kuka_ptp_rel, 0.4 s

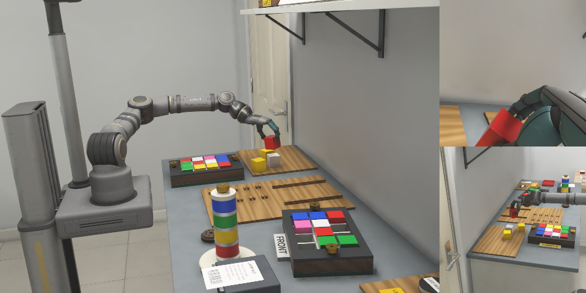R joints -72 74 -83 76 29 44 72, 629 160 1044, 40 -9 -91, 59 -74 33, 37, tips 13 13 104, 18 62 105, 4 62 105. Torso joints 593. Base. Camera 211 -1386 1493, 14 95 -28, 98 -16 -7

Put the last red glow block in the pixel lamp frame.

PTP_REL {A1 8.56, A2 3.71, A3 -3.68, A4 -1.46, A5 -3.45, A6 12.28, A7 10.02}
GRIP(22.1)
